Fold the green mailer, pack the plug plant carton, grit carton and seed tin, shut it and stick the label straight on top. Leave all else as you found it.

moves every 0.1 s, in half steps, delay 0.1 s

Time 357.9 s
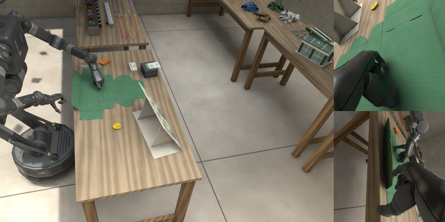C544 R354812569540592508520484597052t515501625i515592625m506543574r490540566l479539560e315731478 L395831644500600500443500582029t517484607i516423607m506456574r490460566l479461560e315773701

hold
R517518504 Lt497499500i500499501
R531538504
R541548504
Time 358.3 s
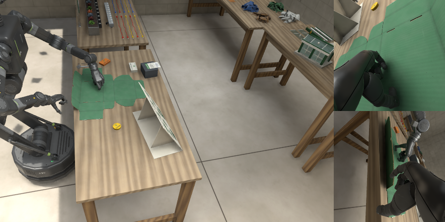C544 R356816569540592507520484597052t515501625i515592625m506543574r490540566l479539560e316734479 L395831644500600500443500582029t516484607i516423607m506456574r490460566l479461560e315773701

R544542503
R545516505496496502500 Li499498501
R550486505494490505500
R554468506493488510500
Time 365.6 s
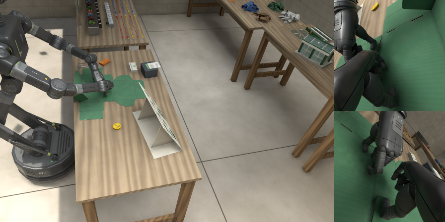C544 R416824629509597523501476597030t516515607i516578607m506544575r490540566l479539560e362756546 L395831644501600500443501582029t516484607i516422608m506456574r490460566l479461560e315773701

R512438447t500500499e507462437 Li500501501
R509462445t500501500
R509470445
R507474437499496502500
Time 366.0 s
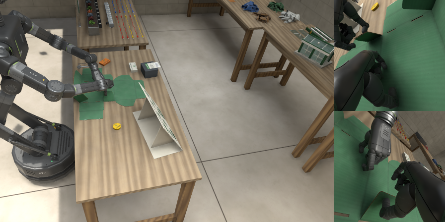C544 R418814618509597524501476597030t516516607i516578607m506544575r490540566l479539560e362750535 L395830644501600500443501582030t516484607i516422608m506456574r490460566l479461560e315773700

R501478421496490502500
R491482407493484503500 Lt499501500
R478486402491482503500e486476439
R467488404491482503500e483474437
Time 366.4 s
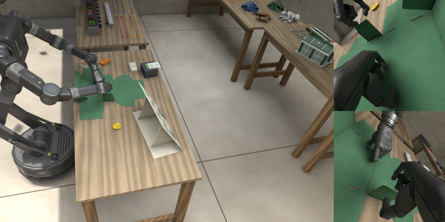C544 R416810600506598521492480598029t516516607i516578607m506544575r490540566l479539560e360747523 L395831644501600500443501582030t516484607i516423608m506456574r490460566l479461560e315773701

R460492407491482503500e477476438 Li500501500
R456500409489482505500
R456512409489482505500 Lt499500500
R461526412492482504500 Lt499500501
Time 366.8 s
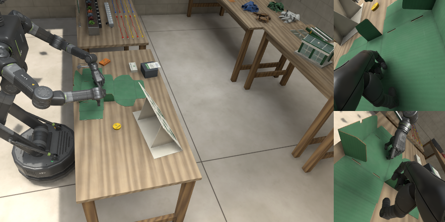C544 R408810581502599514480486597029t516516607i516578607m506544575r490540566l479539560e354743511 L395831644501600500443500582029t516484607i516423607m506456574r490460566l479461560e315773700

R467542417492482504500
R474560431491482503500
R484580453491482503500e504524519
R491576477492486504500
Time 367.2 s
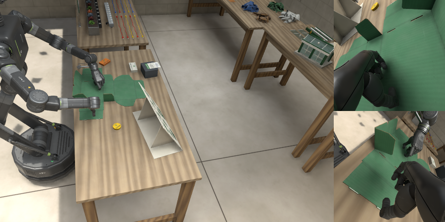C544 R402822566499600509468491594029t516516607i516578607m506544575r490540566l479539560e352746509 L395831644501600500443500582029t515483607i516423607m506456574r490460566l479461560e315773701

R497544493 Li500500501
R500512500497498501500
hold
R502498501
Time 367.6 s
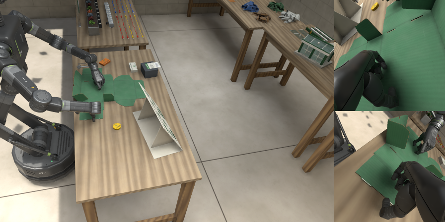C544 R401828565497600507465493593029t516516607i516578607m506544575r490540566l479539560e353748512 L395831644501600500443500582029t516483607i516423607m506456574r490460566l479461560e315773701

hold
Lt498501501
hold
R501498503
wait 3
R502516501
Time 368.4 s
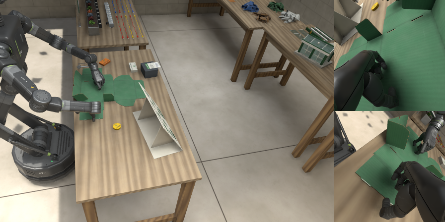C544 R401827565497600507465493593029t516516607i516578607m506544575r490540566l479539560e353748512 L395831644501600500443500582029t515483607i516423607m506456574r490460566l479461560e315773701

R502528504 Lt497501501
R500524514
R497506525499500497500
R494500520507500486500 Li499499501
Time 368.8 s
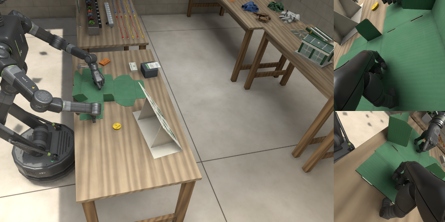C544 R401831567498600507465493593030t516516607i516578607m506544575r490540566l479539560e353750514 L395831644501600500443500582029t515483607i516423607m506456574r490460566l479461560e315773701

R494494508515500474500
R494492505520498470500
R495492504522498469500
R498494506518510474500t499502498e462500459
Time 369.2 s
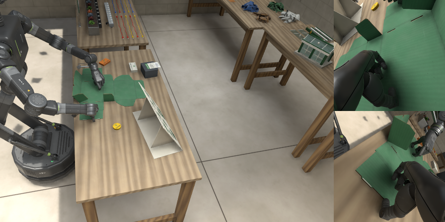C544 R401830567517597518463489592031t516515608i516578607m506544575r490540566l479539560e346751505 L395831644501600500443500582029t515484607i516423607m506456574r490460566l479461560e315773701

R501494506515522481500t499503498
R504494508513530492500
R504494508513534499500 Lt498501501
R506492509515534503500
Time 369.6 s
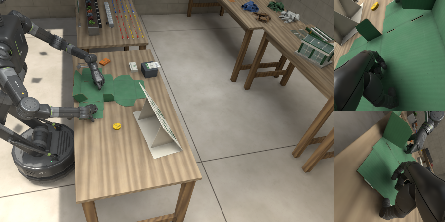C544 R402829567529593522480483596030t516516607i516578607m506544575r490540566l479539560e339751499 L395831644501600500443500582029t515484607i516423607m506456574r490460566l479461560e315773701

R507490507517532507500
R510484507523522513500
R510476507529510518500 Li500498501
R506464512533500523500t500502499
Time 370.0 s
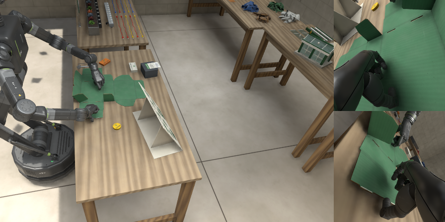C544 R404826568525591532497468595029t516517607i516578607m506544575r490540566l479539560e336753498 L395831644501600500443500582029t515484607i516423607m506456574r490460566l479461560e315773701

R504458515531494526500 Li499498501
R502460521525490524500
R500466524518490520500
R499470526513492516500t500501499
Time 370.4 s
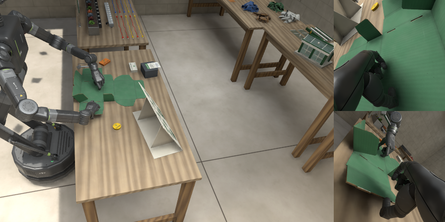C544 R403818570509588547499452588029t516517606i516578607m506544575r490540566l479539560e339755501 L395831644501600500443500582029t515484607i516423607m506456574r490460566l479461560e315773701

R498470530511490515500e510516521
R495468543509488511500e511518522
R491468555505486506500
R490480564
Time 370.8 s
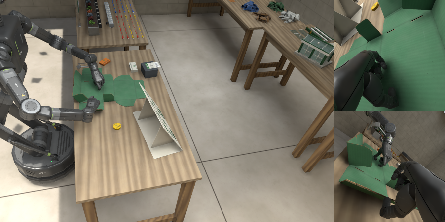C544 R402811577499585553496447585028t516518606i516578607m506544575r490540566l479539560e341757505 L395831644501600500443500582029t515483607i516423607m506456574r490460566l479461560e315773701

R490492561501498503500t501499500
R484482555
R479460551t501498500
R476440556500500500500 Li499498501
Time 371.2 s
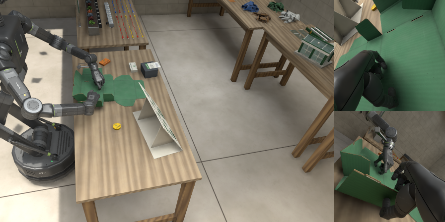C544 R399807587498585552496448585031t515515607i516578607m506544575r490541567l479539560e342756505 L395831644501600500443500582029t514484607i516423607m506456574r490460566l479461560e315773701

R476432563497500501500
R478440577494500501500t501502499e520472499
R481458587493502500500e530478516
R482474592493502500500t501502499e536486529 Li499497501
